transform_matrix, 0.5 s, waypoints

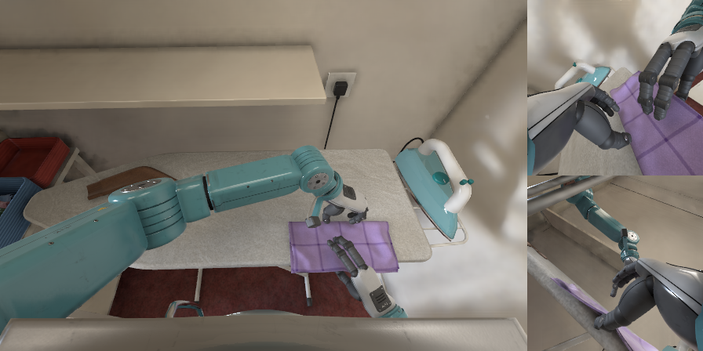R 270 -170 917, 77 40 -49, 44 23 87, 73, tips 15 2 125, 21 89 125, 4 90 125. L 357 -192 936, 0 0 -100, -5 100 0, 47, tips 15 -16 124, 21 -77 125, 4 -78 125. Base. Head 0 54. Camera 105 0 1478, 58 0 -81, 0 -100 0
right matrix: -0.458 0.438 0.774 0.270 0.889 0.228 0.397 -0.170 -0.002 0.870 -0.494 0.917; gripper: 0.073; thumb: 0.015 0.002 0.125; index: 0.021 0.089 0.125; middle: 0.004 0.090 0.125
left matrix: -0.999 -0.052 -0.005 0.357 -0.052 0.999 0.000 -0.192 0.005 0.001 -1.000 0.936; gripper: 0.047; thumb: 0.015 -0.016 0.124; index: 0.021 -0.077 0.125; middle: 0.004 -0.078 0.125
base: 0.000 0.000 0.000
head: -0.001 0.950

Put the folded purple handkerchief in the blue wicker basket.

right matrix: -0.458 0.438 0.774 0.268 0.889 0.228 0.397 -0.172 -0.003 0.870 -0.493 0.914; gripper: 0.057; thumb: 0.015 0.009 0.125; index: 0.021 0.080 0.125; middle: 0.004 0.080 0.125
